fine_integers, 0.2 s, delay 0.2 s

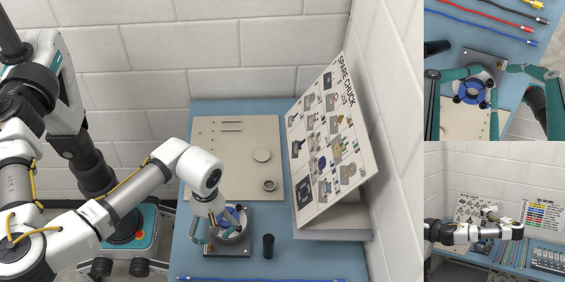R 480 -337 115, -1 1 -100, -97 24 1, 48, tips 0 -31 199, 26 15 199, -26 15 199. Base. Camera 591 -821 1073, -10 64 -76, 99 5 -9
47987,-33690,11476,-19331,24751,174,4805,0,-3054,19920,2634,1506,19924,-2637,1510,19945,0,0,0

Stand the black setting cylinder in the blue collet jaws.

56276,-33940,15102,-15229,27532,27,4822,0,-3036,19926,2653,1514,19939,-2664,1534,19951,-3,5,-1
